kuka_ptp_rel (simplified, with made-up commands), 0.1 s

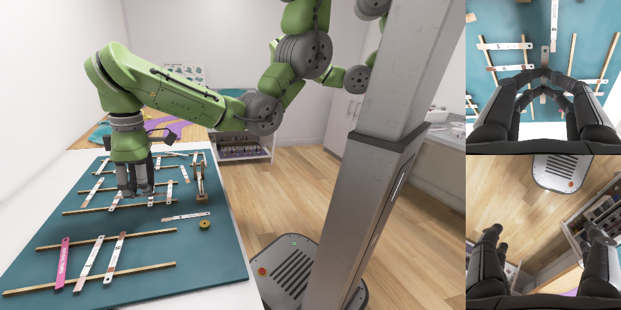R joints -27 -48 78 85 116 153 36, 332 -71 136, 0 0 -100, -28 96 0, 126, tips 18 -74 147, 18 74 147, -18 74 147, -18 -74 147. L joints 74 -9 38 87 115 154 11, 187 561 85, 0 1 -100, -86 51 0, 0, tips 19 6 145, 18 -7 146, -18 -7 146, -18 8 146. Torso joints 748. Base. Camera -244 660 370, 68 -59 -44, -65 -76 2

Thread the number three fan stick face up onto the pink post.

L: PTP_REL {A1 -1.09, A2 -4.99, A3 4.43, A4 0.55, A5 -0.19, A6 0.17, A7 -9.99}
